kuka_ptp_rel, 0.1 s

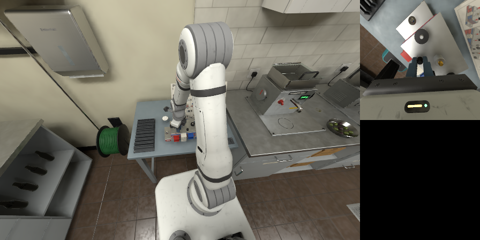R joints -5 24 131 0 25 135, 446 32 970, 0 0 -100, 77 -64 0, 14. Torso joints 594. Base. Camera -2 132 1620, 62 -15 -77, -23 -97 0

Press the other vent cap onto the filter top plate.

GRIP(0.0)
